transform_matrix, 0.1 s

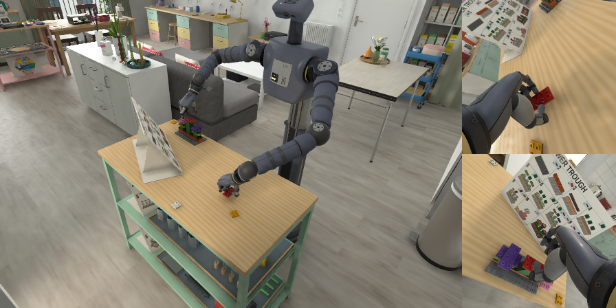R 472 -330 144, 0 0 -100, 99 14 0, 25, tips 17 19 106, 16 75 108, 6 44 75, -10 40 66, -21 39 60. L 599 204 28, 0 0 -100, -20 98 0, 15, tips 18 -25 107, 17 -67 108, 6 -43 65, -10 -41 57, -22 -41 52. Base. Camera 1192 923 893, -52 -63 -57, -78 62 3
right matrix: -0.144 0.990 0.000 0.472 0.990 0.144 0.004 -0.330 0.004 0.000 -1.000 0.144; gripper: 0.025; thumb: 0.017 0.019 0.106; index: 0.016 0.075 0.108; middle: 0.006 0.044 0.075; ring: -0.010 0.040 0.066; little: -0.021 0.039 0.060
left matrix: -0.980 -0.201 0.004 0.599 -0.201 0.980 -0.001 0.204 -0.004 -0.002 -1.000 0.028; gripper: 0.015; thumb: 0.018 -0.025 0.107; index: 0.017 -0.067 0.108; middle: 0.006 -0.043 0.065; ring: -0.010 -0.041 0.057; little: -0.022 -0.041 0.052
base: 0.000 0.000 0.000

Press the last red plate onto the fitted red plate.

right matrix: -0.144 0.990 0.000 0.471 0.990 0.144 0.004 -0.330 0.004 0.000 -1.000 0.144; thumb: 0.016 0.019 0.106
left matrix: -0.965 -0.261 0.004 0.591 -0.261 0.965 -0.001 0.179 -0.004 -0.002 -1.000 0.056; gripper: 0.001; thumb: 0.018 -0.036 0.102; index: 0.019 -0.055 0.103; middle: 0.006 -0.043 0.064; ring: -0.010 -0.042 0.056; little: -0.021 -0.041 0.052
